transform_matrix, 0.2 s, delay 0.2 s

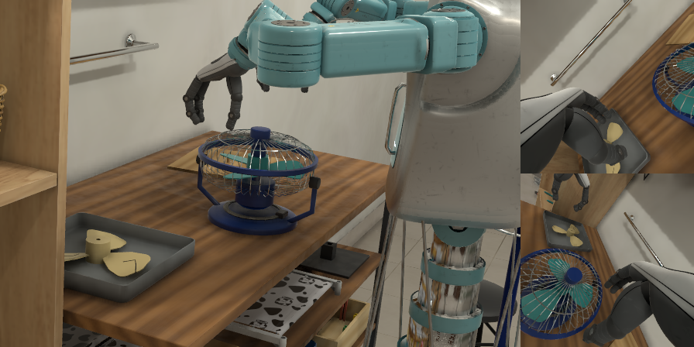R 428 -159 291, 0 0 -100, 85 53 0, 75, tips 15 1 125, 21 91 126, 4 91 126. L 470 174 272, 0 0 -100, -98 18 0, 52, tips 16 -13 124, 21 -80 125, 4 -81 125. Base. Camera -67 1688 642, 27 -92 -28, -95 -30 9
right matrix: -0.533 0.846 0.002 0.428 0.846 0.533 -0.004 -0.159 -0.004 0.000 -1.000 0.291; gripper: 0.075; thumb: 0.015 0.001 0.125; index: 0.021 0.091 0.126; middle: 0.004 0.091 0.126
left matrix: -0.185 -0.983 0.002 0.470 -0.983 0.185 0.003 0.174 -0.003 -0.002 -1.000 0.272; gripper: 0.052; thumb: 0.016 -0.013 0.124; index: 0.021 -0.080 0.125; middle: 0.004 -0.081 0.125
base: 0.000 0.000 0.000

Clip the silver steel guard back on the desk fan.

done
